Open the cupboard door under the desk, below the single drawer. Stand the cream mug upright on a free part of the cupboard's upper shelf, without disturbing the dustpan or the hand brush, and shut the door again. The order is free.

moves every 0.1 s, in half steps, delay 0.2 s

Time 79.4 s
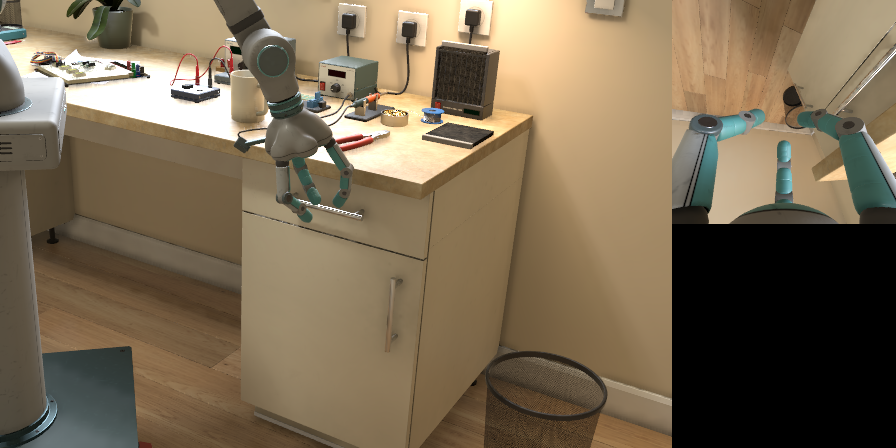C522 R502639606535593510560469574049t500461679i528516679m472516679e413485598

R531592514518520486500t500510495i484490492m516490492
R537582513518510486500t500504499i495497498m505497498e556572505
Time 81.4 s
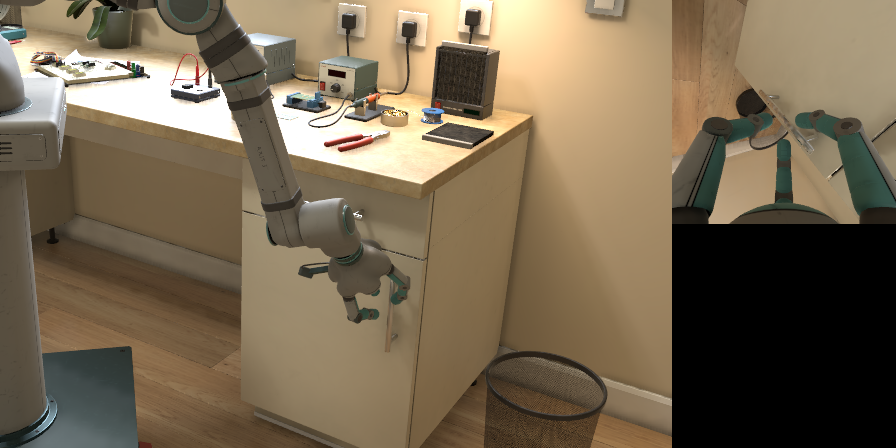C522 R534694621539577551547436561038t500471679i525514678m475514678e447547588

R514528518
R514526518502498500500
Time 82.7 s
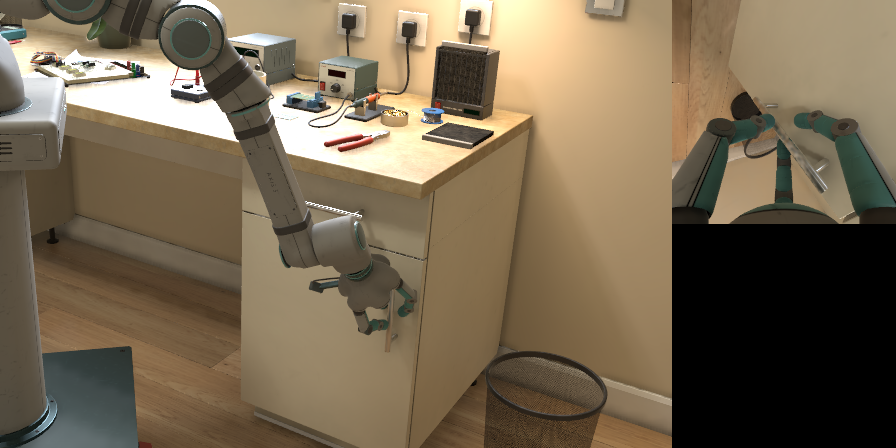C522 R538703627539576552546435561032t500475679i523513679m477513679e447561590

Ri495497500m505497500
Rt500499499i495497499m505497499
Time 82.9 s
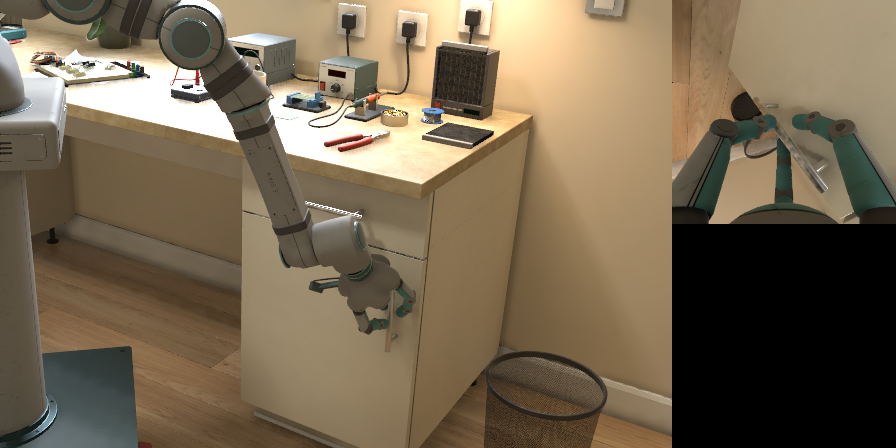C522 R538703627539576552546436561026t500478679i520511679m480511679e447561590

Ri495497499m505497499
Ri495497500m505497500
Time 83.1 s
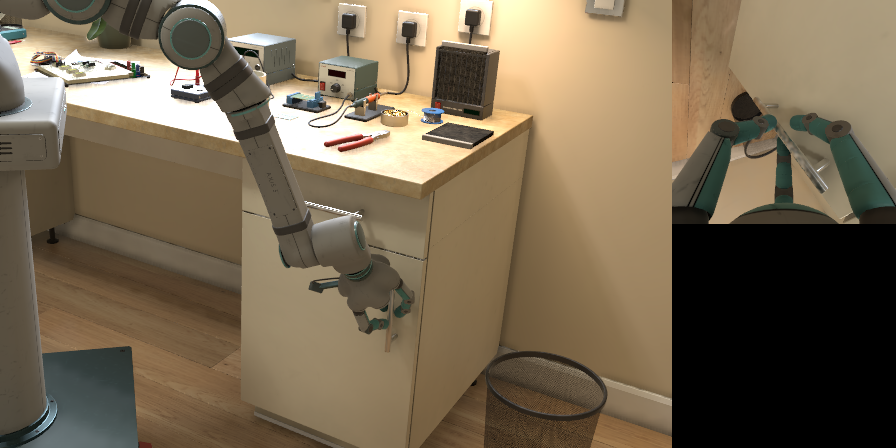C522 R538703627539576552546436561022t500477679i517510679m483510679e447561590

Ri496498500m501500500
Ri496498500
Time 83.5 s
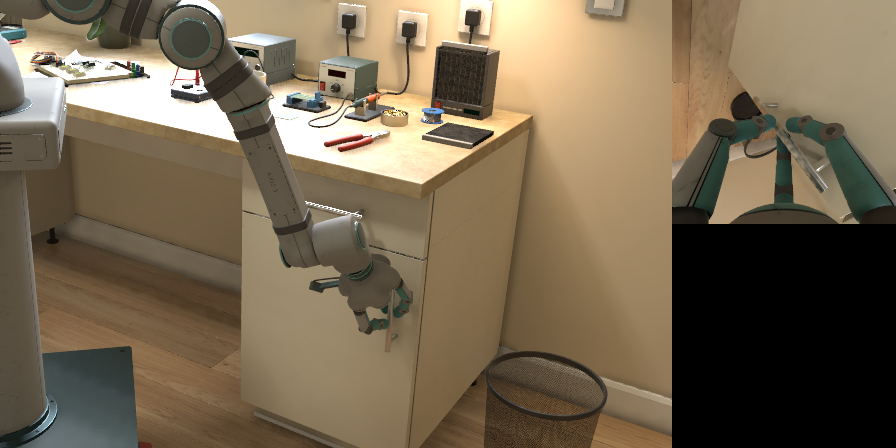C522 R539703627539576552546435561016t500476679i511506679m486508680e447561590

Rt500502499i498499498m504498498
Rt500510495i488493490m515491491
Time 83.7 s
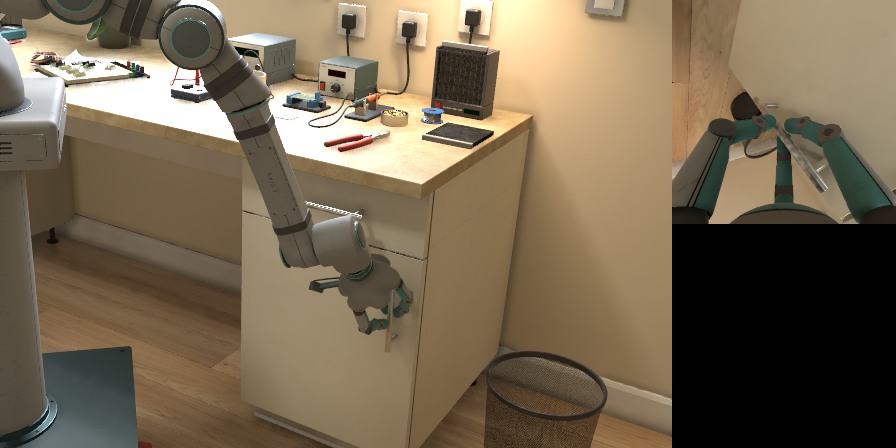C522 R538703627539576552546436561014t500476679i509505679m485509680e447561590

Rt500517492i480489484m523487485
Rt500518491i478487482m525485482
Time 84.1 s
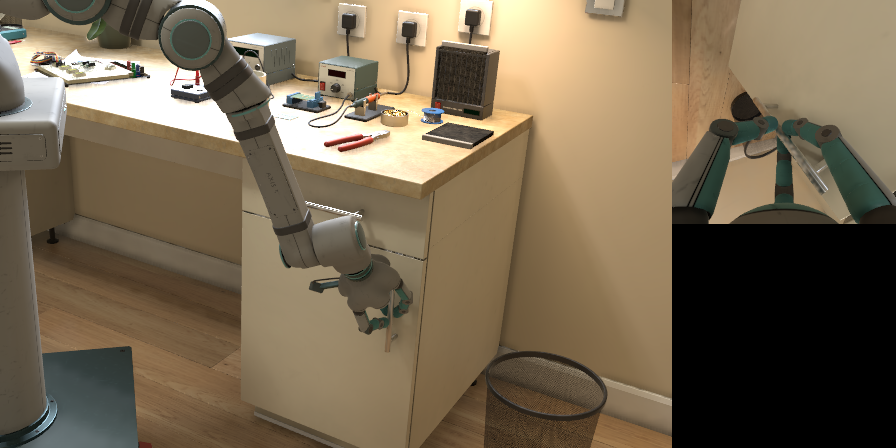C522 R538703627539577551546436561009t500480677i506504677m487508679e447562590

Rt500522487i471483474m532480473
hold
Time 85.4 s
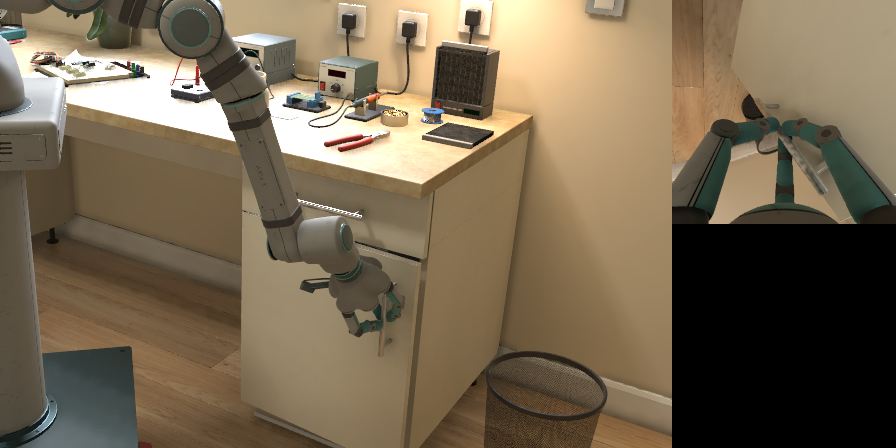C522 R534704622542578546553437557007t500482676i506504677m488509679e447557591

R449498451500530500500
R445498450498532500500t500520489i471485476
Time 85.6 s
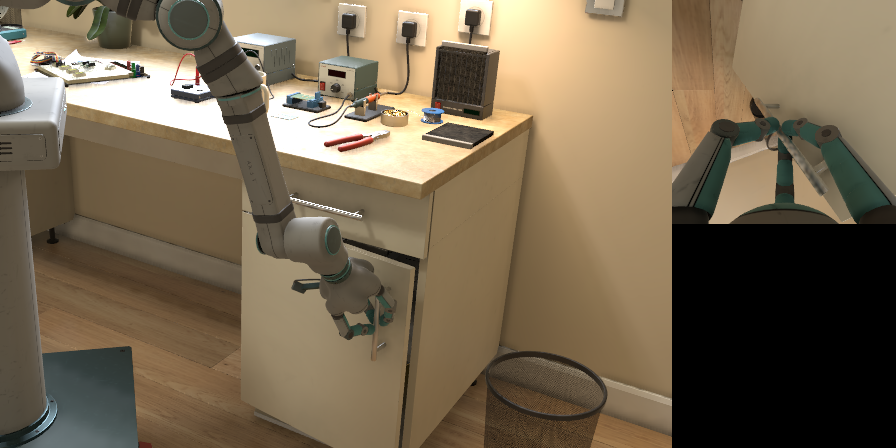C522 R530704617545578542558438553007t500482676i506503677m489509679e446553592

R441498453498532500500
R442498455500532502500
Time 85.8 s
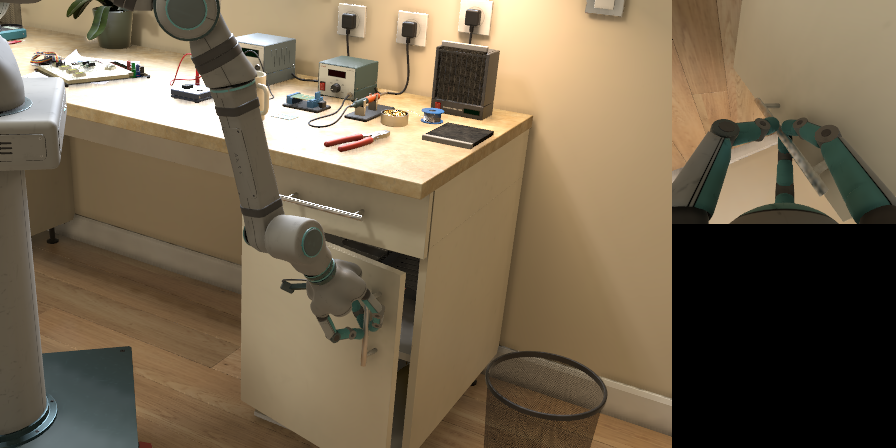C522 R524704612549579536564439546006t500482676i506503677m489509678e444550593

R440498457500532502500i470487475m531479472
R439498459500532502500
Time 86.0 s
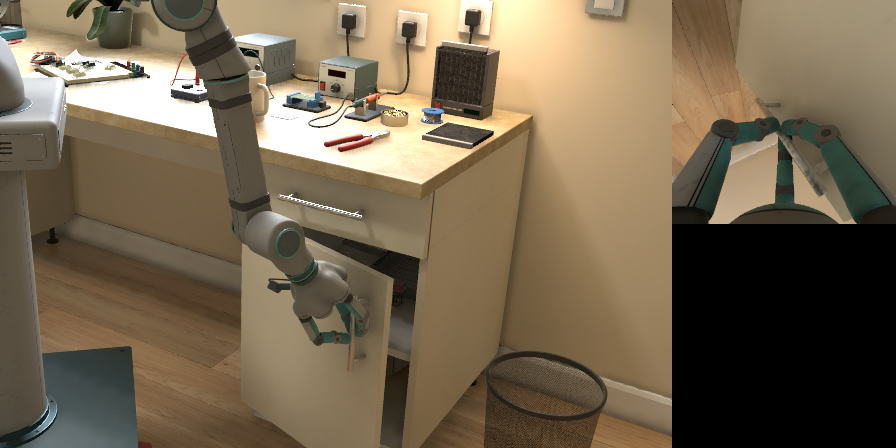C522 R518703606553580529570440539006t500482676i506503677m489508678e443547595

R438498464498532500500
R434498464498532500500
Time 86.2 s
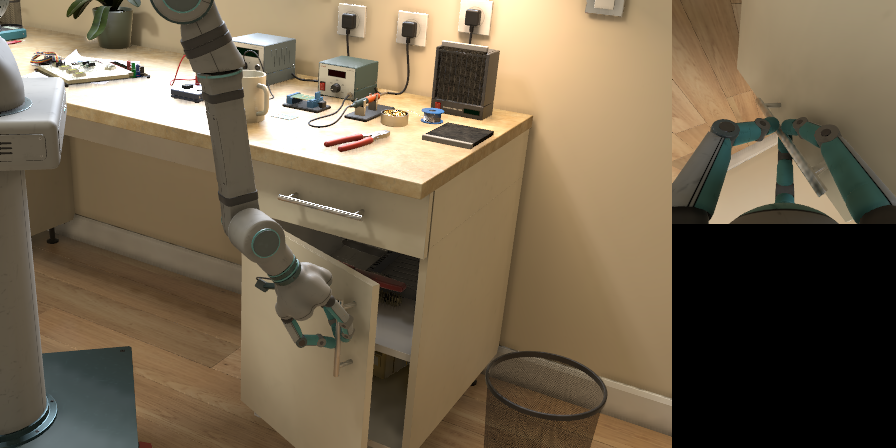C522 R511703601554581523575441530006t500482676i507502677m489508678e442544597

R428500466500530500500
R422500467502530500500
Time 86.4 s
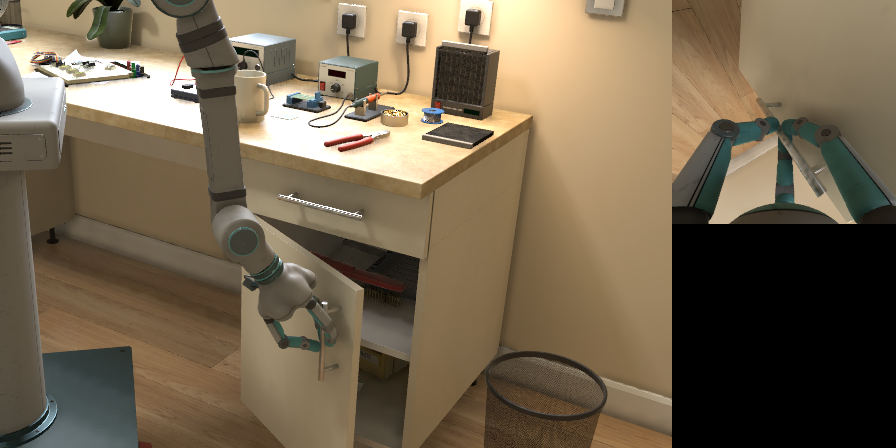C522 R504703597556582516579442522006t500482676i507502677m490508678e440542598

R418500470500528498500t501520488i469489476
R417500472500522498500
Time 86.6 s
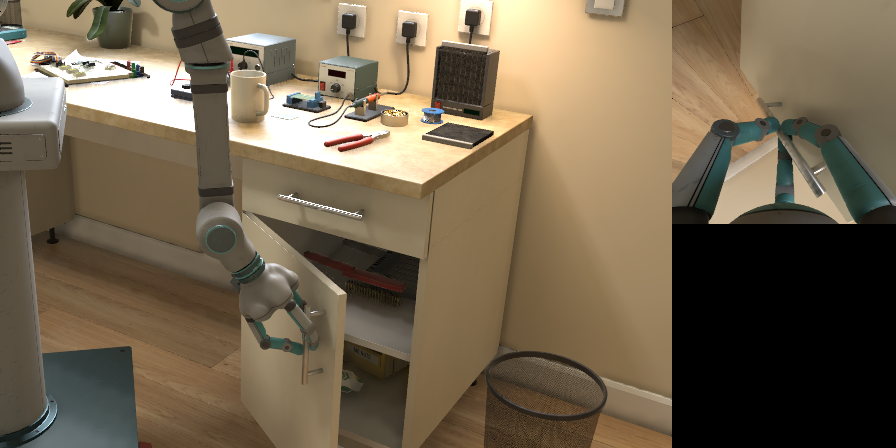C522 R496703593556582509581443513006t500482676i507502677m490508678e439541600

R413500475500516498500
R412500479500512498500
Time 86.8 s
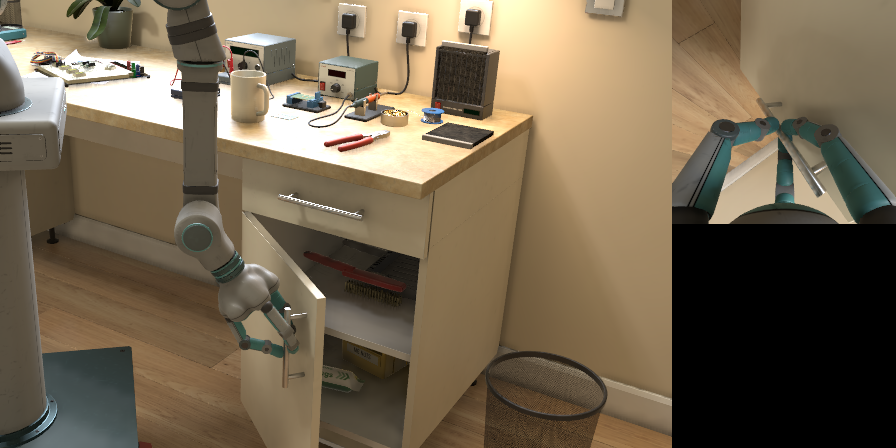C522 R487703590557582504582443504006t500482676i507502677m490508678e438540602

R411500483500510498500
R418500486500512498500
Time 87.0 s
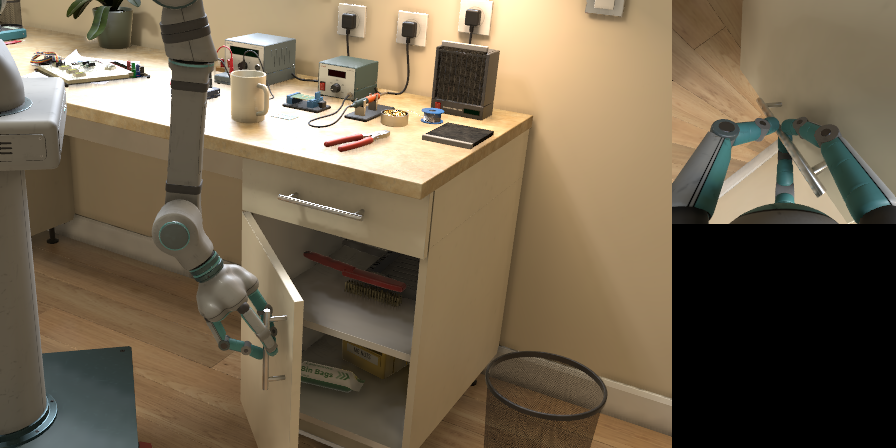C522 R477703587557582500582443499006t500482676i507502677m490508678e436540604

R427502490500512498500
R439502492498512498500
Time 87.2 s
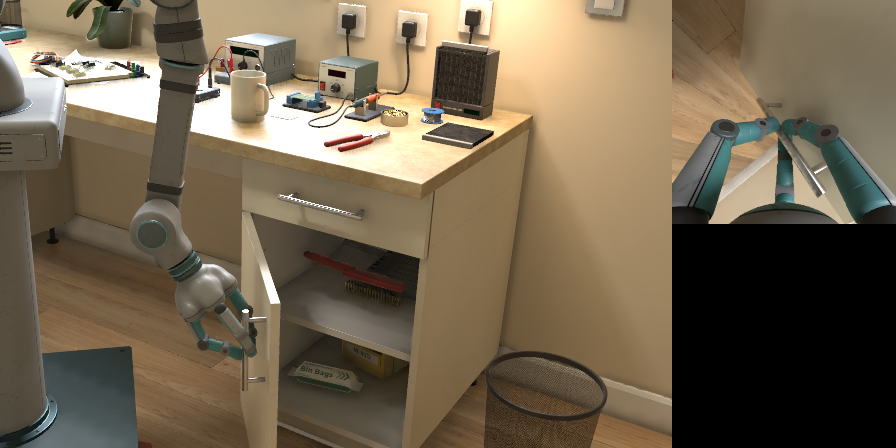C522 R468703586557582498582443496006t500482676i507503677m490508678e435541607

R448500494498512500500t501518490i473488479m528480475
R460500494500510500500t500508496i486495492m514490491
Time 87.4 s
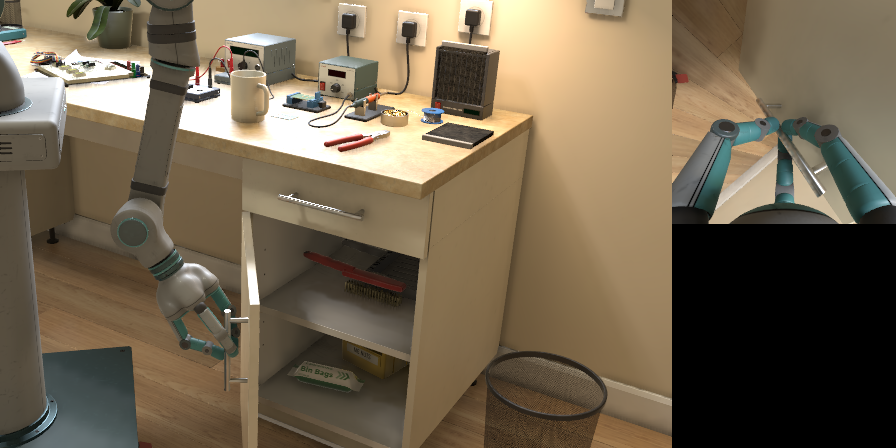C522 R460703586557582496582443492006t500482676i507503677m490508678e433542610

R472502493t500499500i501500500m500501500
R484502493498502498500t500498500i502502500m498502500
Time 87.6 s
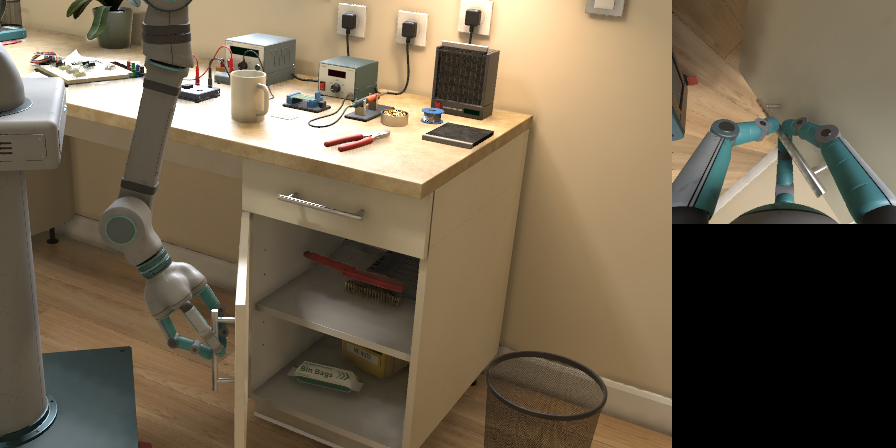C522 R455703586557582493581443489006t500482676i507503677m490508678e431543614

Rt500496499i503502499m496502499
Rt500490501i512509499m488505500
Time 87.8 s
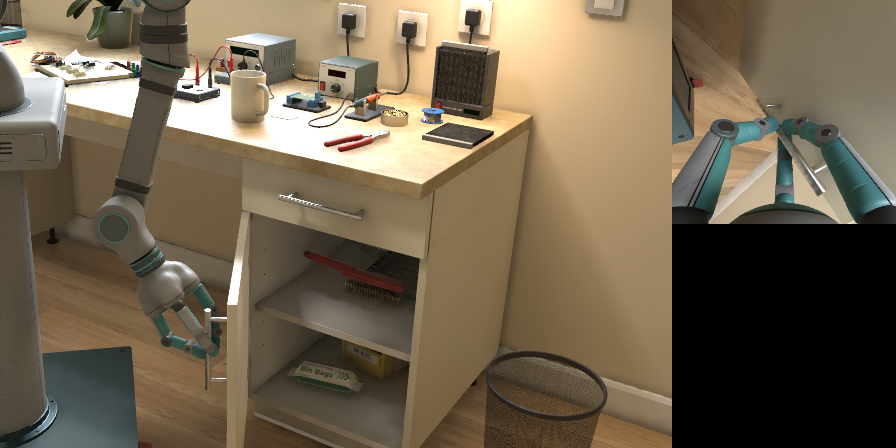C522 R453703585557582493581443487008t500481677i508503678m489508679e430543616

R498502500t500490502i513510499
Rt500496502i511509500m492503501
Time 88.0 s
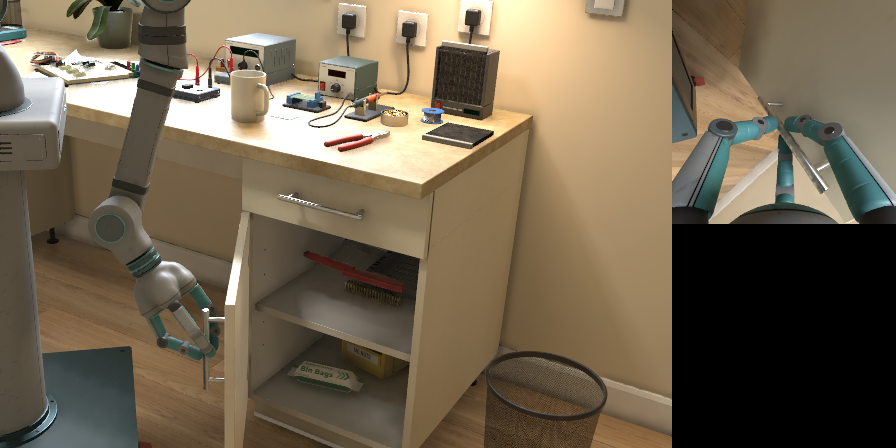C522 R452703585557582491581442487014t500479676i513505679m488509678e429544616

Rt500502501i504503501
R496494503i500500501
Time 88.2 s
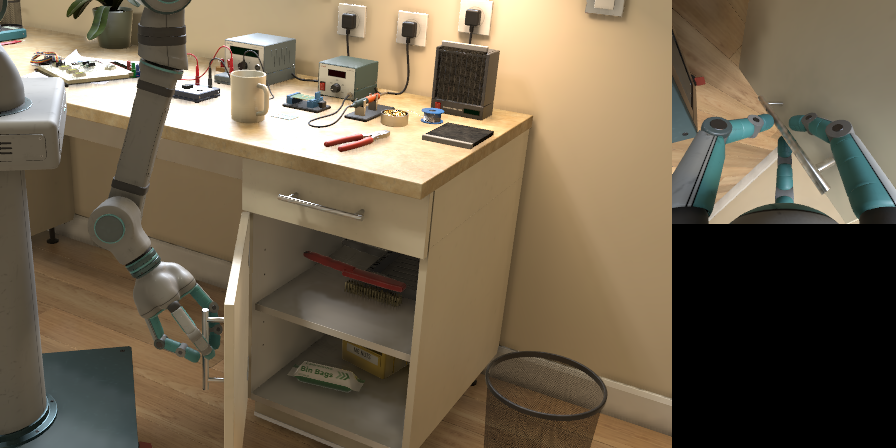C522 R451703584557582491581442487030t500471677i520511678m480513678e429544616

R488486502t500497500i503501500m496502500
R478474504t500484500i513508500m485508500
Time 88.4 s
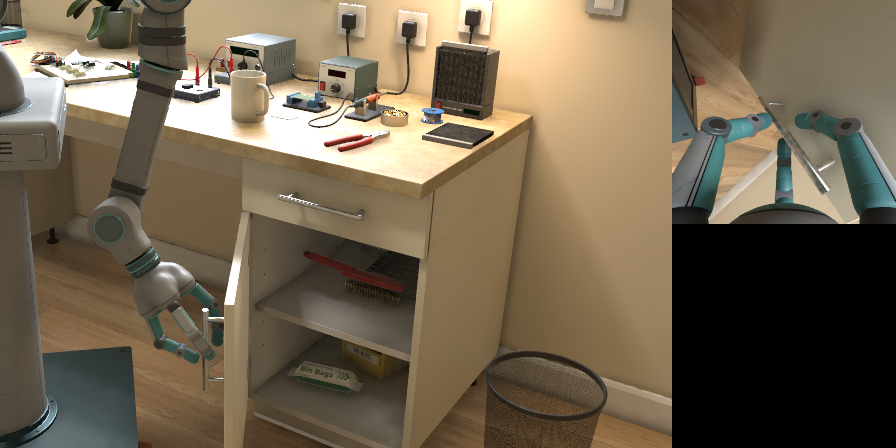C522 R451704585557582491581442487036t500471678i524514678m477513679e429544617

R467460511500500502500t500473500i523514500m476514500
R458448527502498508500t500466500i530517500m470517500e476446542
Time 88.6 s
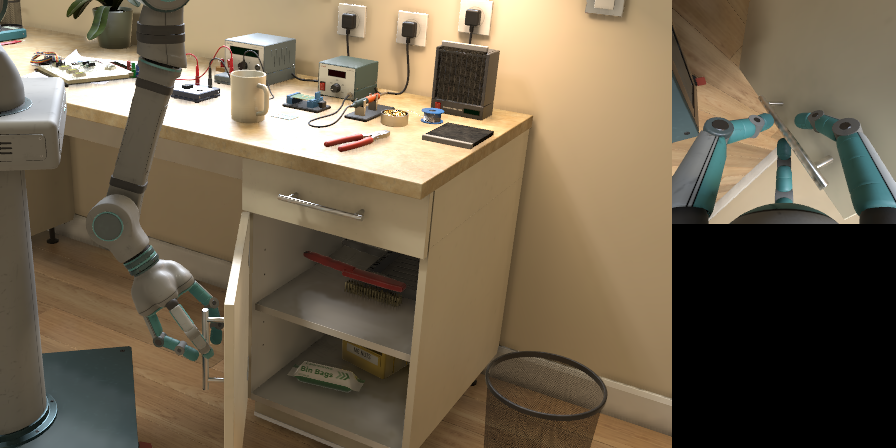C522 R450702585557582491581442487036t500472678i524514679m476514679e429543618

R453442542503496514500t500474500i525514500m476514500
R460444565502492520500
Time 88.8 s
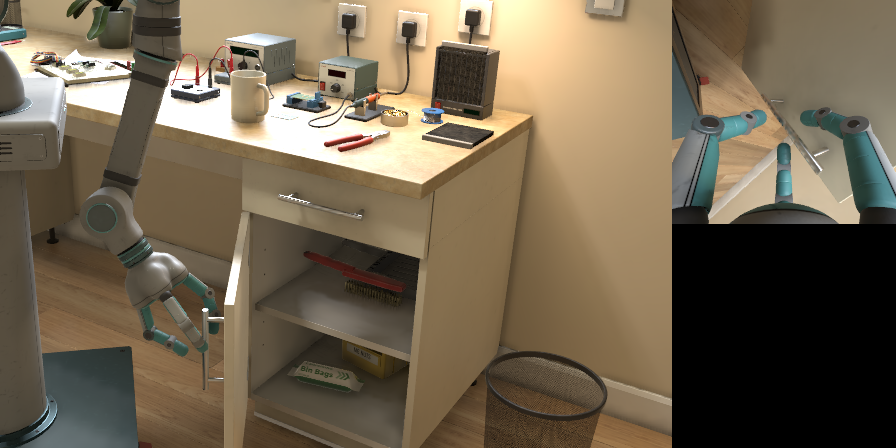C522 R447698586557582491581443487065t500457679i536521679m464521679e426539620

R470450584503488526500
R482450593503480526500i502501500
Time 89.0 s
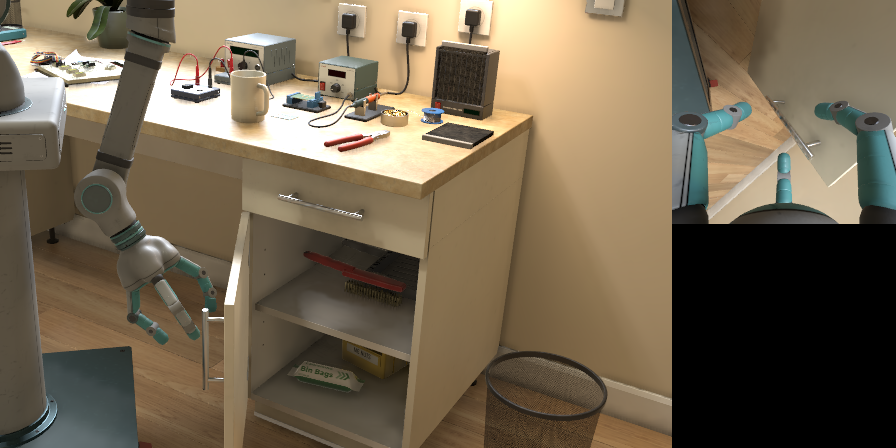C522 R442692590553585493584447488106t500435679i554531679m446531679e423532626

R494444593502474522500m499501500
R503434587501470514500
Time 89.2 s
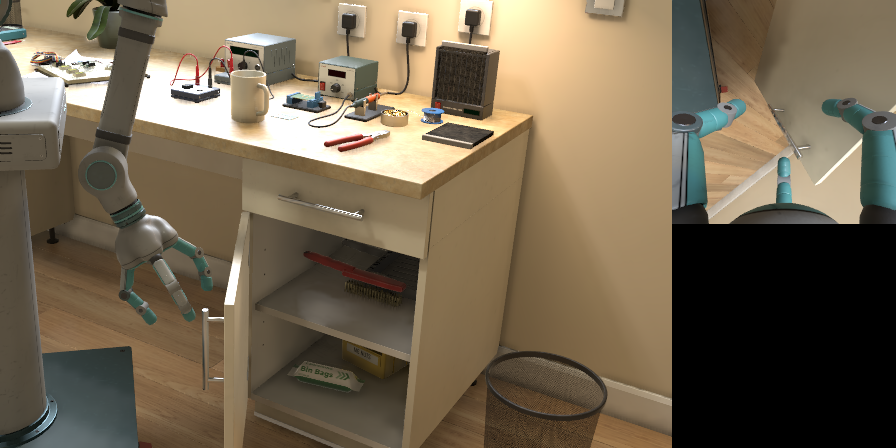C522 R438686599545589496589454491118t500431679i560534679m441534679e417522631

R508428582499466506500
R513422575500464500500
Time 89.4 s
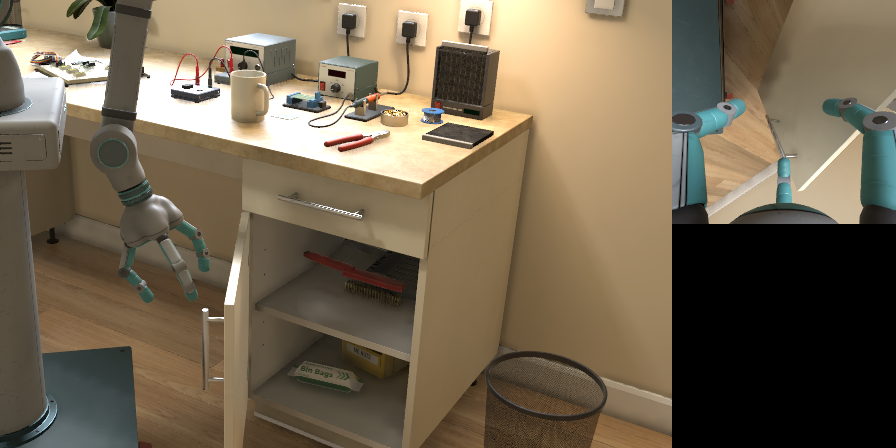C522 R436680609539592500592461499119t500431679i560535679m440534679e412511632

R518420568501462496500
R519420562503462493500
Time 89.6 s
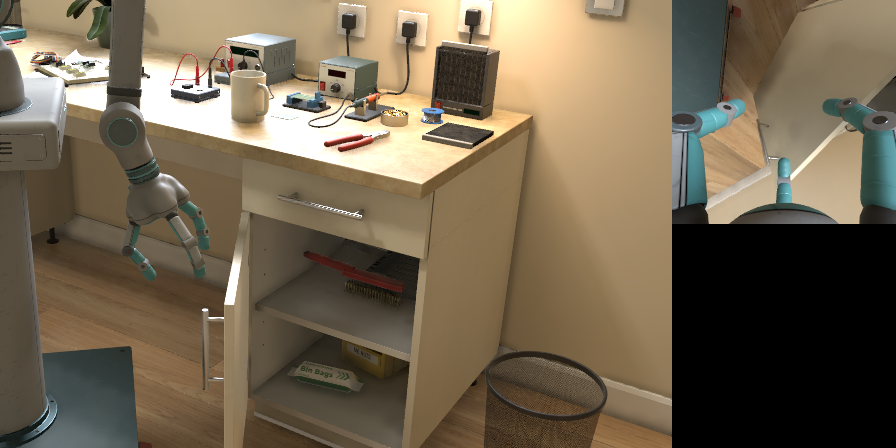C522 R437673618536593504592463511119t500431679i560535679m440535679e407502631

R518420560504464491500
R519420555506464489500
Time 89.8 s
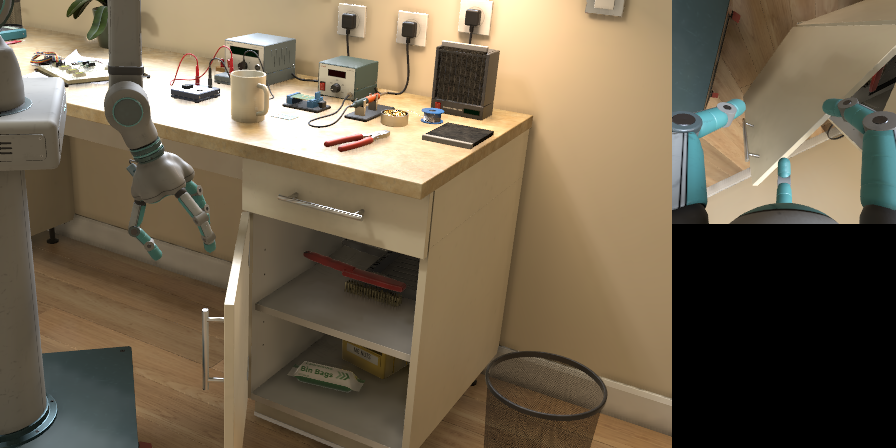C522 R439664626537592510589462524119t500431679i560535679m440535679e402493629

R519422551508464488500
R519424551508464488500
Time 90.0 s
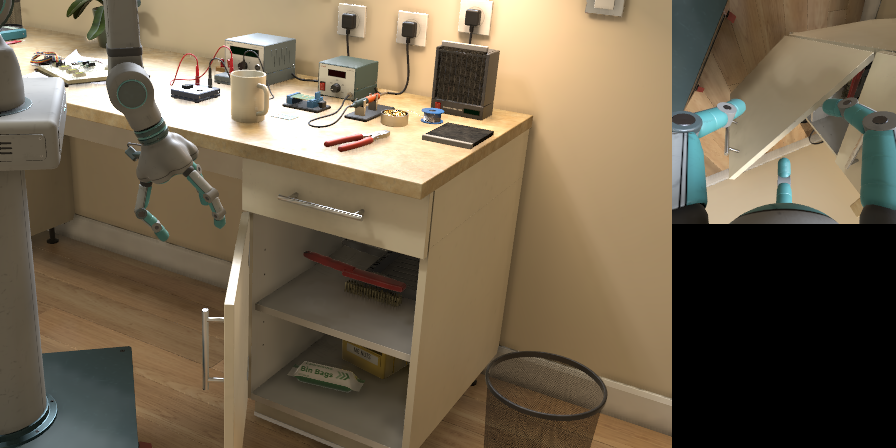C522 R440655632538591516584459535119t500431679i560535679m440535679e397486625

R518424549508464488500
R518426549510464490500
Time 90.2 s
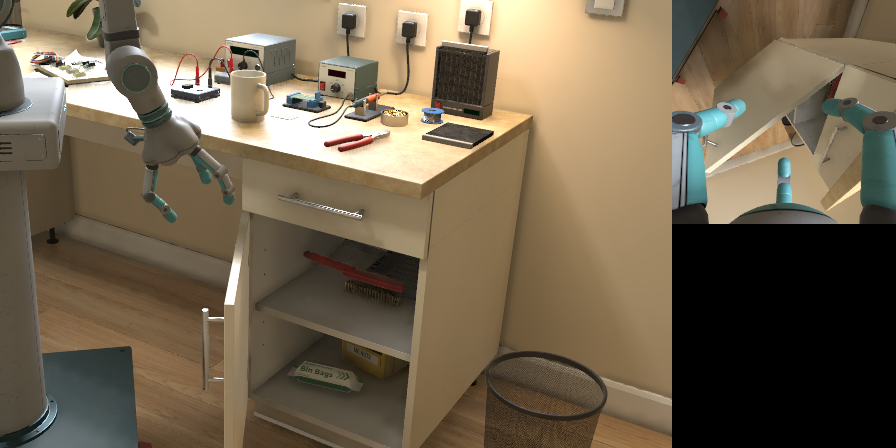C522 R443646638539589524576454545119t500431679i560535679m440535679e392480620

R518426549510464490500
R518428549510466490500
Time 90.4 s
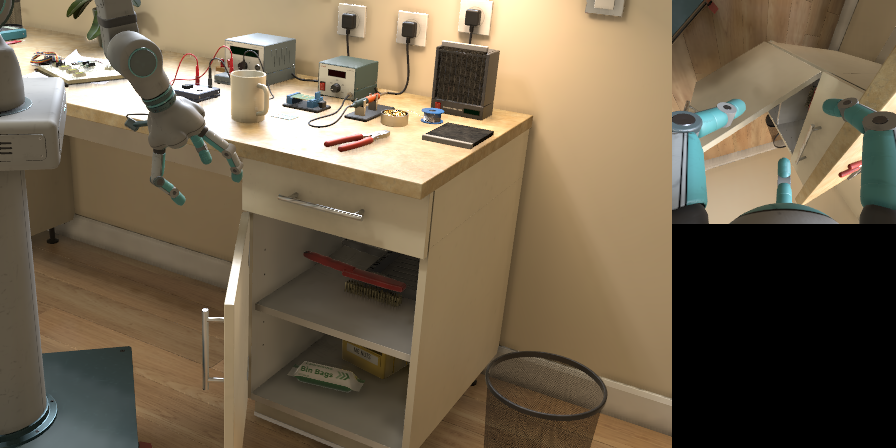C522 R444638644539586532567450554119t500431679i560535679m440535679e387475614

R519432551513466491500
R517436552513466491500
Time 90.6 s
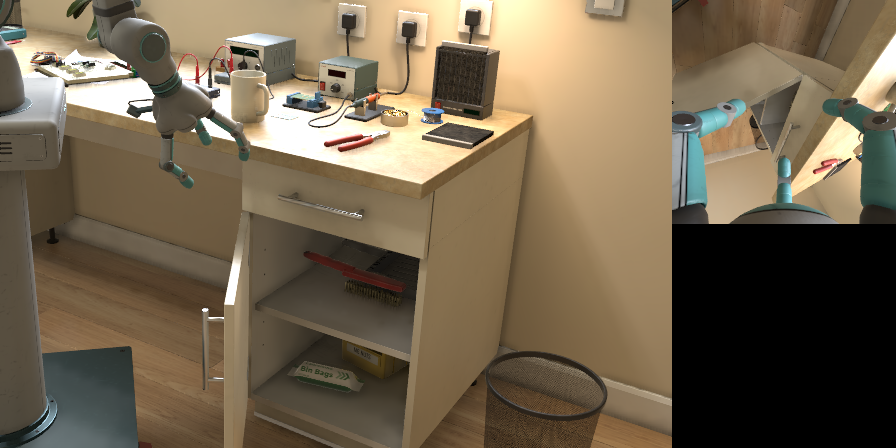C522 R446630650537584540558445561119t500431679i560535679m440535679e383471608

R516438550513466491500
R519438553515464493500
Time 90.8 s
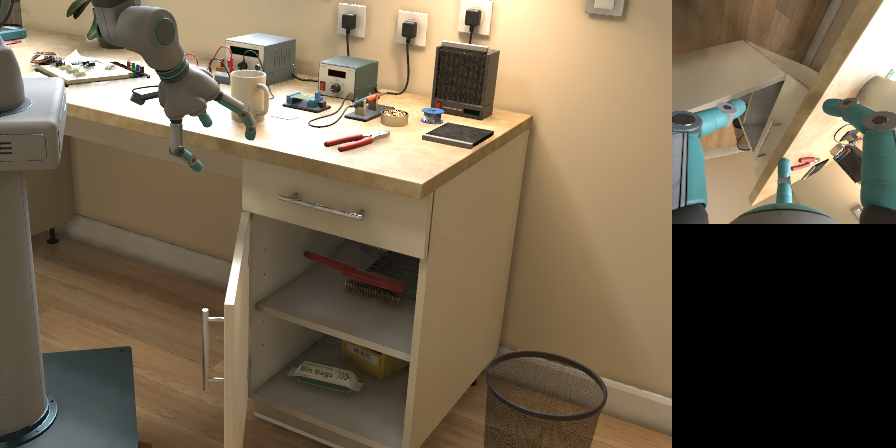C522 R448622656535581548548441565119t500431679i560535679m440535679e381468603

R517444556515464495500
R518450558515464495500
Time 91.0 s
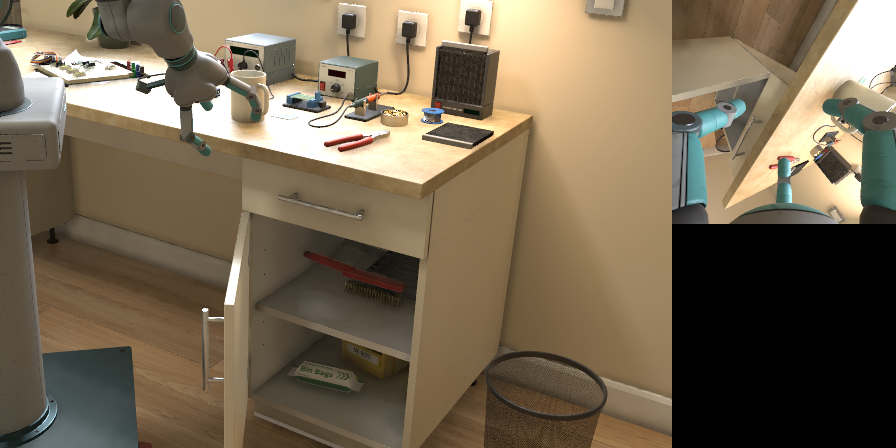C522 R450615661531578555538437568119t500431679i560535679m440535679e380466600

R520454557517464494500
R522460559520464496500
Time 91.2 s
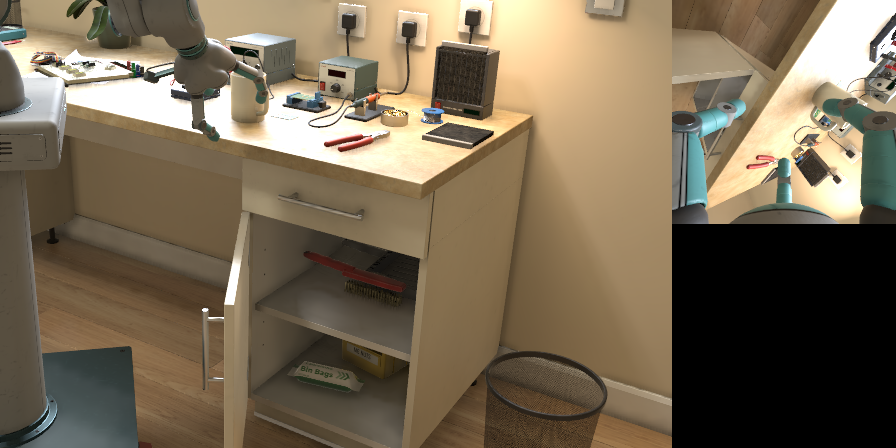C522 R452609668525574562527433569119t500431679i560535679m440535679e381465598

R522468561520464498500
R522476557518468498500
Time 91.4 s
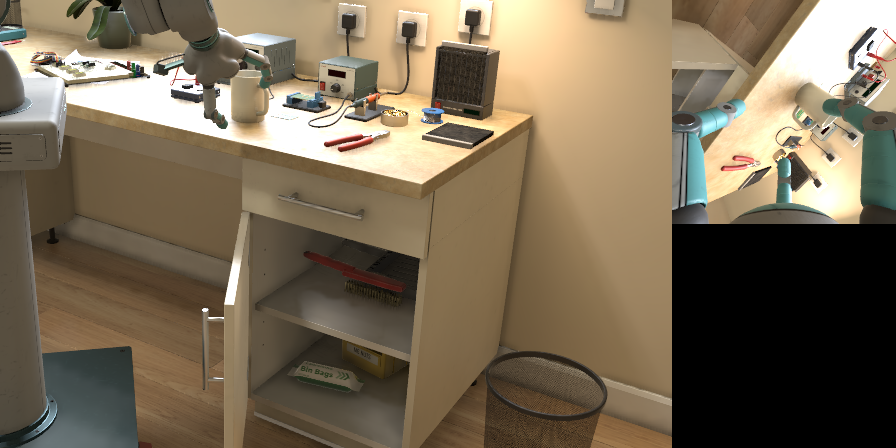C522 R453603674518570569517429568119t500431679i560535679m440535679e384466598

R520482549518472500500
R518490537515480501500
